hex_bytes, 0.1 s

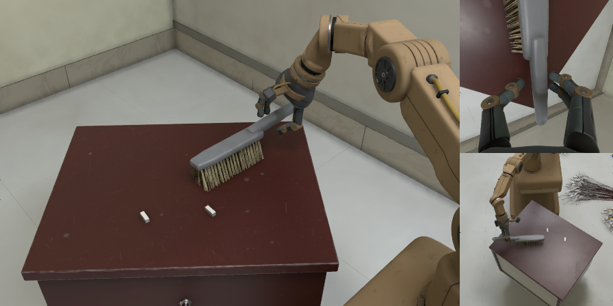R 83 544 797, -38 90 22, -61 -42 68, 36, tips 0 -25 122, 10 25 123, -10 25 123. Camera 609, 0 62 79, 100 1 0

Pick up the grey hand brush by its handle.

80B7F0805825804806B5E8008197FC8007DB7FB800800800
